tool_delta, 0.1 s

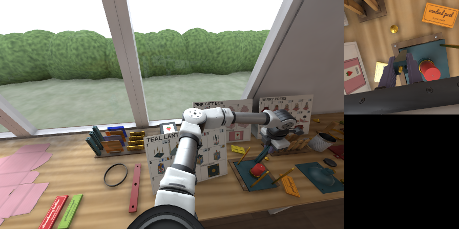R 511 523 358, 29 96 4, 11 0 -99, 20. Base. Head -7 39. Camera 674, 0 63 78, 100 0 0

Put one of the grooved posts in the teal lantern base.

R500500500500500500514 B500500500 E499500
